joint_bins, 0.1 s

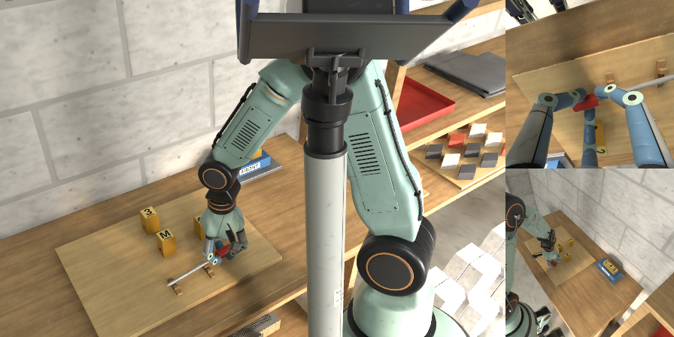R joints -30 11 132 -11 28 -7, 279 173 50, 0 0 -100, 69 73 0, 21, tips 0 -15 146, 16 7 145, -20 11 146. Torso joints 209. Base. Camera -377 557 904, 64 -45 -62, -56 -83 3

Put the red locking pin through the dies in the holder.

129 124 127 130 133 125 11 128 128 128 128 128 128 128 128 128 128 128 128 128
